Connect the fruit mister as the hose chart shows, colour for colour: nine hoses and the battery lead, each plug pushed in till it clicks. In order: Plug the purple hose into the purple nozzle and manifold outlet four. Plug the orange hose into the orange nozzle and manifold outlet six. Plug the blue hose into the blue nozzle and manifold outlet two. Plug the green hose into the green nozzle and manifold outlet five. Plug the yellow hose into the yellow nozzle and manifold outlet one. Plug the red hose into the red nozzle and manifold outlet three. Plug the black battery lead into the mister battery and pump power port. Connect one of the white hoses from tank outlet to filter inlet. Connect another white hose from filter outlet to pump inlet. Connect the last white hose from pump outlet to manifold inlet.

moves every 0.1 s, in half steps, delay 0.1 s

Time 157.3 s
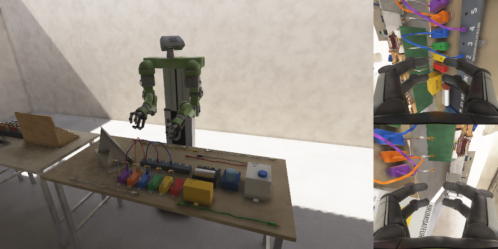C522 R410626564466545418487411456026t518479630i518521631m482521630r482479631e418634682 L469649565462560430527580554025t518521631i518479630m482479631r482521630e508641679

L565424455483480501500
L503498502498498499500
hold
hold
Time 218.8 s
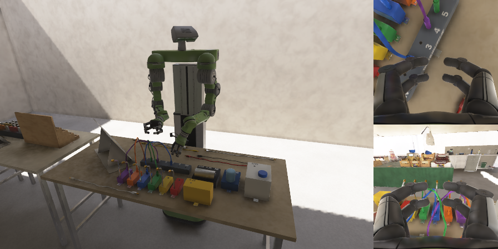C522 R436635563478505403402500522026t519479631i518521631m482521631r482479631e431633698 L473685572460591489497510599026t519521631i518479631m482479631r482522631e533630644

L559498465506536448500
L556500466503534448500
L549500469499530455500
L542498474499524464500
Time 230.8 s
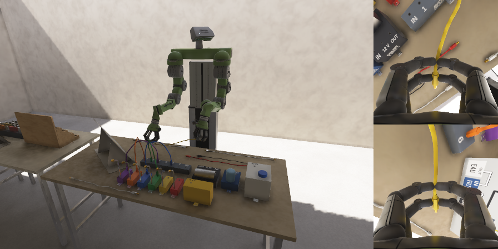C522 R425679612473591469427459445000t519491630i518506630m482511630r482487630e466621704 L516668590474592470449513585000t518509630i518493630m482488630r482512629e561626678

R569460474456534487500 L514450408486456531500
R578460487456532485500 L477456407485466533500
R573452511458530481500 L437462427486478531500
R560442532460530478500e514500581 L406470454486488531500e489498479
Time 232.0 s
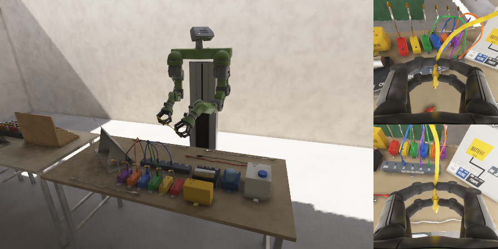C522 R446645628466560428407491536000t519492629i518506630m482511629r482487630e475622749 L477645570439557445425480563000t518509630i518494630m482488630r482512629e554628669

R492486521491510495500 L488480488499496513500
R497494510
hold
hold
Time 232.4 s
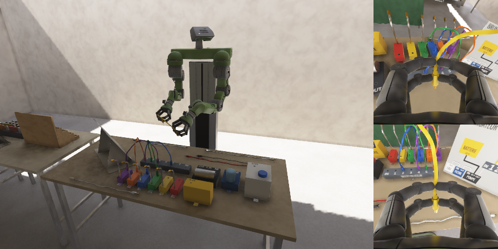C522 R444643631465558427409494540000t519492629i518506630m482511629r482487630e476622752 L475642568436553444425476562000t518509630i518494630m482488630r482512629e554627668

hold
B505502500
B515506500
B528510500
B539514500
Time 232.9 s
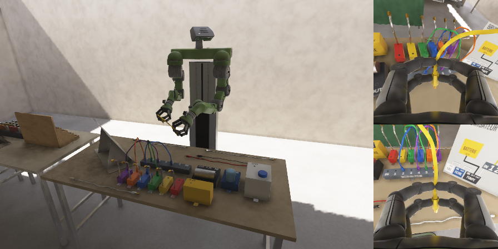C522 R445642628464558427408495540000t519492629i518506630m482511629r482487630e476622746 L476641566436552443425477562000t518509630i518494630m482488630r482512629e554628662

B547518500
B553520500
B554521500
L501498503 B552519500
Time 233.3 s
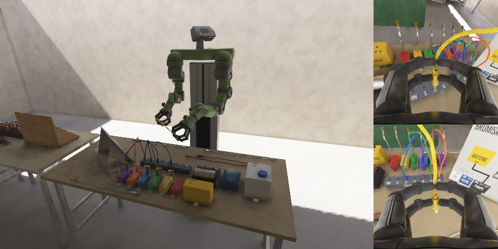C522 R446643608464558427408494540000t519492629i518506630m482511629r482487630e477622729 L477643546436553444425476562000t518509630i518494630m482488630r482512629e555627646

L500496507500500500500 B546517500
B537514500
B525510500
B513505500
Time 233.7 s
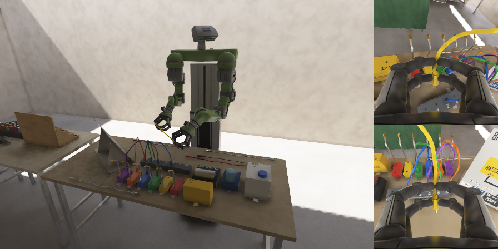C522 R447643586464559427409494540000t519492629i518506630m482511629r482487630e478622707 L478643523436553444425476562000t518509630i518494630m482488630r482512629e556627623

hold
hold
hold
hold
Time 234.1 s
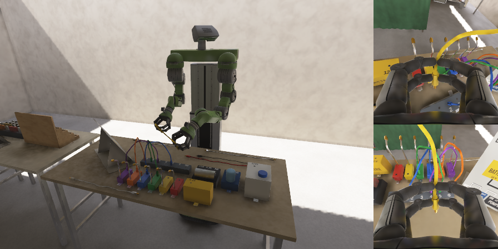C522 R447643585464558427409494540000t519492629i518506630m482511629r482487630e478622706 L478642523436553444425476562000t518509630i518494630m482488630r482512629e556627622

hold
R501500494
hold
hold
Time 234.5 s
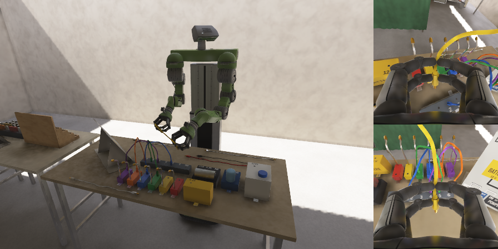C522 R447643584464559427409494540000t519492629i518506630m482511629r482487630e478622705 L478643522436553444425476562000t518509630i518494630m482488630r482512629e556627621

hold
L503516514495492501500
L505536522486484503500
L508558533473478507500
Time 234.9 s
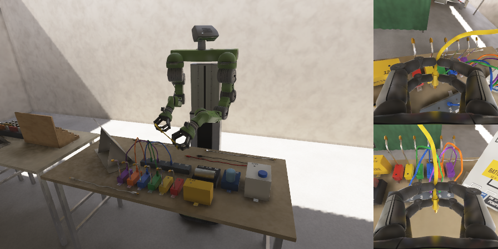C522 R447643584464558427409494540000t519492629i518506630m482511629r482487630e478622705 L478645523438551440423477560000t518509630i518494630m482488630r482512629e558630626

L512566538459478510500
L512572542451490512500
L513568541445502513500
L509560536456512511500
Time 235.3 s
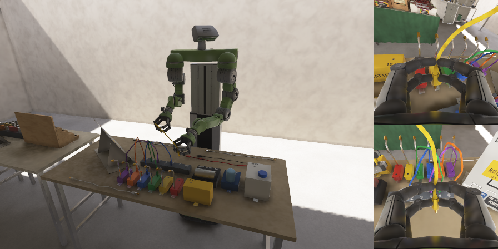C522 R447643584464558427409494540000t519492629i518506630m482511629r482487630e478622705 L480658530443527423418488556000t518509630i518494630m482488630r482512629e566639639

L503552525470514507500i500527478
L504542512480514506500
L502542513484514504500
L493538512487514502500
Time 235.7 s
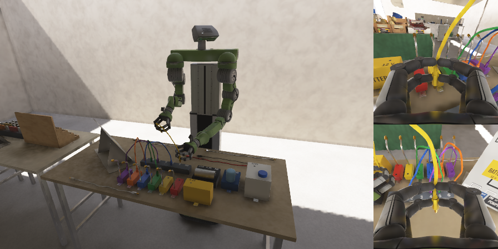C522 R447643584464558427409494540000t519492629i518506630m482511629r482487630e478622705 L481668534435508425424497565000t518509630i518494630m482488630r482512629e566638639

L473532486490508501500
L452524459495504501500
L440512445
L439506442
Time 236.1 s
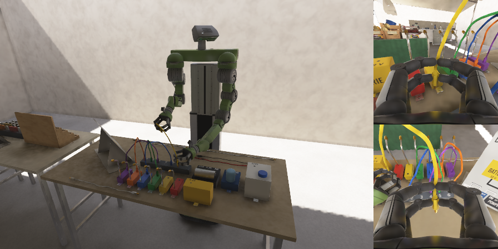C522 R447643585464558427409494540000t519492629i518506630m482511629r482487630e478622705 L474674530431503428428500569000t518509630i518494630m482488630r482512629e558640629

L449508450
L461512460
L475518475
L487516487
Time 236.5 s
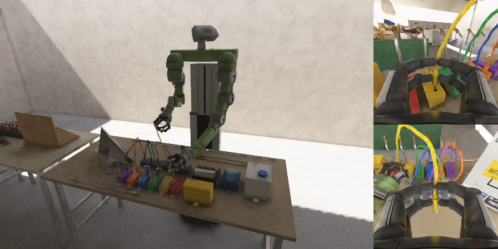C522 R447643584464558427409494540000t519492629i518506630m482511629r482487630e478622705 L464676520431503428428500569000t518509630i518494630m482488630r482512629e549637617

hold
hold
L502498501
hold
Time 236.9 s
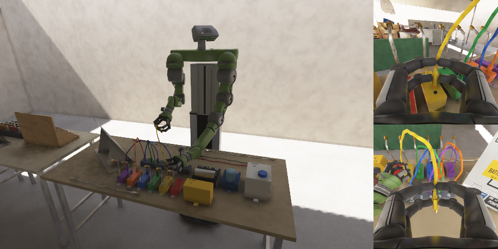C522 R447643584464558427409494540000t519492629i518506630m482511629r482487630e478622705 L463678519431503428428500569000t518509630i518494630m482488630r482512629e548637616

L500502500
L499512502
L497520501
L499518502
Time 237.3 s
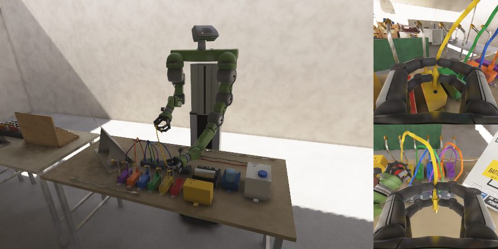C522 R447643584464558427409494540000t519492629i518506630m482511629r482487630e478622705 L463680519431503428428500569000t518509630i518494630m482488630r482512629e547637615

L502512501
L501512503
L501512503
L502514501
